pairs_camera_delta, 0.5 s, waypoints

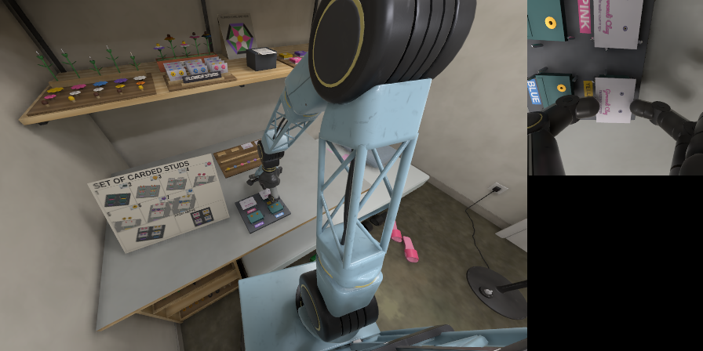R 18 84 855, -3 65 76, -47 -68 57, 38, tips 0 -32 158, 30 122 159, 0 29 160, -30 122 159. Base. Camera 1496, 0 -69 -72

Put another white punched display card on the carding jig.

position x=+1 y=+7 z=+6 rotation rx=+0.7 ry=-0.4 rz=+0.3 grip=-1 thumb thumb_x=+0 thumb_y=+0 thumb_z=+0 index index_x=+0 index_y=-1 index_z=+0 middle middle_x=+0 middle_y=+0 middle_z=+0 ring ring_x=+0 ring_y=+0 ring_z=+0 | base forward=+0 left=+0 turn_left=+0.0
